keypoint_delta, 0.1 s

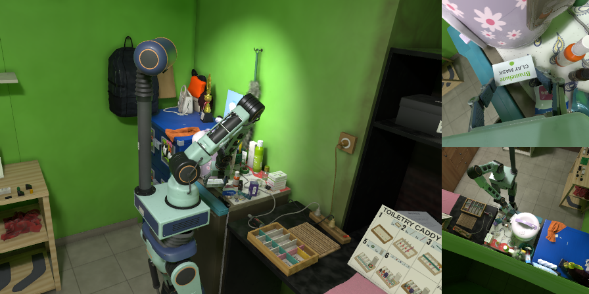R 38 883 1624, -11 86 51, 98 0 22, 98. Base. Camera 920, 3 38 93, 100 -8 0

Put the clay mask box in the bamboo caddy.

R513466487519513485499507484 B500500500
